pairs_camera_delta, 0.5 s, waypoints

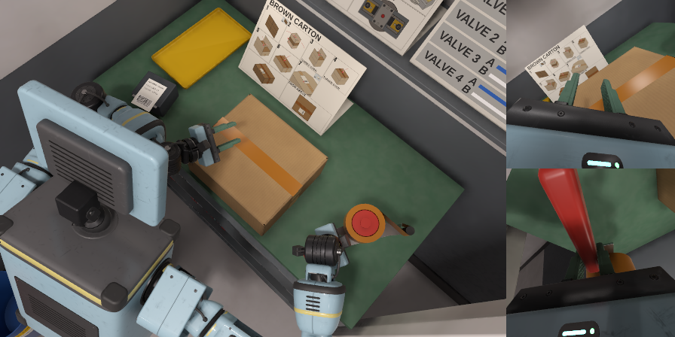R 244 211 1169, 39 9 92, -34 -91 23, 22. L -57 -103 1194, 82 -37 44, 24 91 33, 40. Base. Camera 2199, 3 -38 -93

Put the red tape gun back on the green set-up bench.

R: position x=+0 y=-1 z=-1 rotation rx=+0.3 ry=+0.4 rz=-0.2 grip=-22 | L: position x=+0 y=+0 z=+0 | base forward=+1 left=-69 turn_left=+4.5
